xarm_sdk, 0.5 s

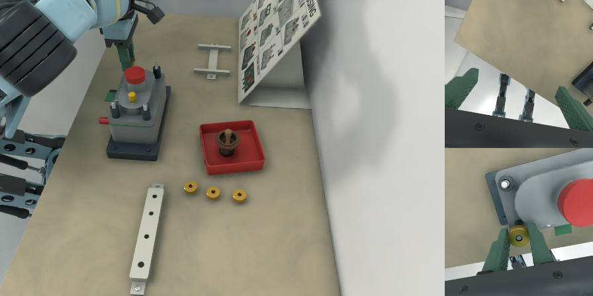R 401 -185 125, 2 0 -100, -38 -92 0, 27. L 471 82 234, 0 0 -100, 0 -100 0, 110. Base. Camera 337 -944 661, 26 61 -75, 94 -33 5
right.set_servo_cartesian([401.0, -185.3, 125.2, -179.8, -1.0, -22.3])
right.set_gripper_position(206)
left.set_servo_cartesian([471.3, 81.7, 233.9, 179.9, -0.1, 0.0])
left.set_gripper_position(850)
base.move(0.0, 0.0, 0.0)

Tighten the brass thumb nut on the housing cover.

right.set_servo_cartesian([399.0, -184.5, 126.1, -179.3, -0.1, -89.4])
right.set_gripper_position(2)
left.set_servo_cartesian([471.2, 81.8, 233.5, 179.9, -0.1, 0.0])
base.move(0.0, 0.1, 0.0)
